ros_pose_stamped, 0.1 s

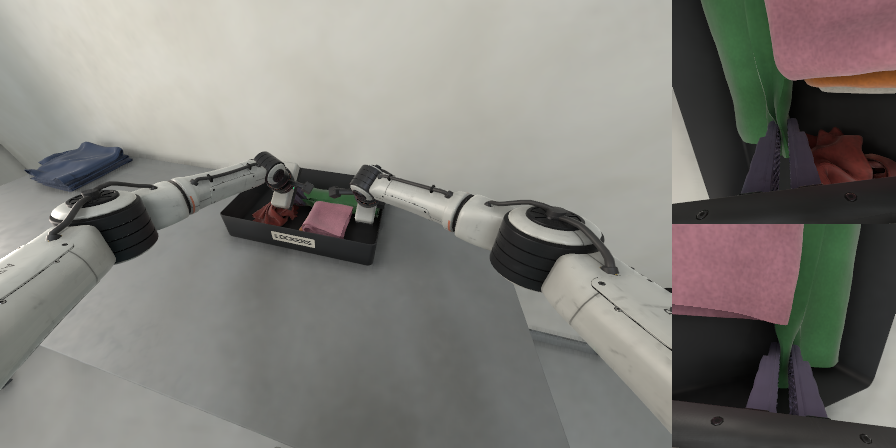R 724 -44 40, 59 -10 -80, 79 -13 60, 11. L 763 187 41, 59 -10 -80, -79 14 -60, 10. Base. Head 6 43. Camera 152 8 512, 73 7 -68, 10 -100 0
right_pose: {position: {x: 0.7239, y: -0.0441, z: 0.0403}, orientation: {x: 0.724, y: 0.614, z: 0.204, w: 0.239}}
right_gripper: {position: 0.0109}
left_pose: {position: {x: 0.7632, y: 0.1873, z: 0.0413}, orientation: {x: -0.611, y: 0.726, z: -0.240, w: 0.204}}
left_gripper: {position: 0.0102}
base: {forward: 0.0000, left: 0.0000, turn_left: 0.000}
head: {pan: 0.099, tilt: 0.750}

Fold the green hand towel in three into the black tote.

right_pose: {position: {x: 0.7190, y: -0.0433, z: 0.0360}, orientation: {x: 0.727, y: 0.616, z: 0.197, w: 0.231}}
right_gripper: {position: 0.0057}
left_pose: {position: {x: 0.7586, y: 0.1890, z: 0.0373}, orientation: {x: -0.614, y: 0.729, z: -0.232, w: 0.195}}
left_gripper: {position: 0.0062}
base: {forward: 0.0000, left: -0.0001, turn_left: 0.000}
head: {pan: 0.101, tilt: 0.749}
